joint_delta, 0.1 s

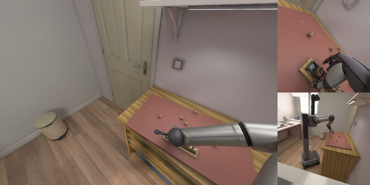R joints 127 53 30 137 -133 -72 126, 409 -198 906, 1 1 -100, 82 -57 0, 38, tips 12 5 104, 13 75 106, 5 36 62, -8 34 55. Torso joints 791. Base. Head 0 40. Camera 136 -2 1473, 76 0 -64, 0 -100 0

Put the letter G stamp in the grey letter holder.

R524510499506519496483501t500499500i500500500m500500500r500500500 E500500
